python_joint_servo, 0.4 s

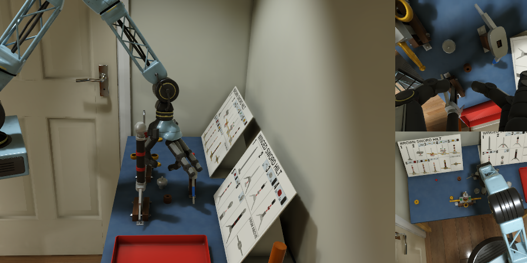R joints -4 31 -18 117 1 36 37, 604 -149 121, -8 -13 -99, 64 -77 5, 42, tips 0 -34 158, 30 125 157, 0 31 160, -30 125 157. Torso joints 447. Camera 113 -1361 791, 42 82 -37, 90 -44 4
arm.servo_j([-0.061, 0.547, -0.312, 2.036, 0.022, 0.628, 0.654])
arm.gripper.move(0.042)
arm.move_thumb(0.000, -0.034, 0.158)
arm.move_index(0.030, 0.125, 0.157)
arm.move_middle(0.000, 0.031, 0.160)
arm.move_ring(-0.030, 0.125, 0.157)
torso.move(0.447)

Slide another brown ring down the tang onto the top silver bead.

arm.servo_j([-0.021, 0.688, -0.344, 1.986, 0.144, 0.572, 0.810])
arm.gripper.move(0.043)
arm.move_thumb(0.000, -0.035, 0.158)
arm.move_index(0.030, 0.124, 0.157)
arm.move_ring(-0.030, 0.124, 0.157)
